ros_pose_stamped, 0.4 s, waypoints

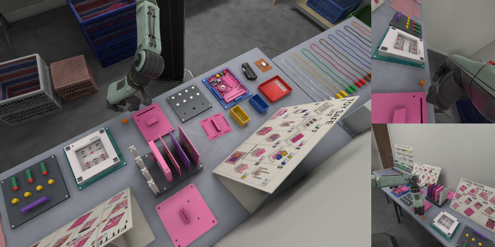R 573 -13 61, 0 0 -100, 16 -99 0, 5, tips 23 39 129, 24 74 131, 8 52 89, -14 49 80. Base. Camera 956 258 770, -45 -4 -89, -12 99 1
pose: {position: {x: 0.5727, y: -0.0133, z: 0.0614}, orientation: {x: -0.997, y: -0.082, z: 0.001, w: 0.002}}
gripper: {position: 0.0052}
thumb: {thumb_x: 0.0226, thumb_y: 0.0387, thumb_z: 0.1291}
index: {index_x: 0.0238, index_y: 0.0736, index_z: 0.1307}
middle: {middle_x: 0.0084, middle_y: 0.0524, middle_z: 0.0895}
ring: {ring_x: -0.0136, ring_y: 0.0487, ring_z: 0.0796}
base: {forward: 0.0000, left: 0.0000, turn_left: 0.000}

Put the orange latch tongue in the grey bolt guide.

pose: {position: {x: 0.5838, y: -0.0285, z: 0.0534}, orientation: {x: -0.997, y: -0.073, z: -0.002, w: -0.001}}
thumb: {thumb_x: 0.0225, thumb_y: 0.0387, thumb_z: 0.1292}
index: {index_x: 0.0237, index_y: 0.0733, index_z: 0.1306}
middle: {middle_x: 0.0083, middle_y: 0.0526, middle_z: 0.0891}
ring: {ring_x: -0.0135, ring_y: 0.0486, ring_z: 0.0794}
base: {forward: -0.0001, left: 0.0000, turn_left: 0.000}
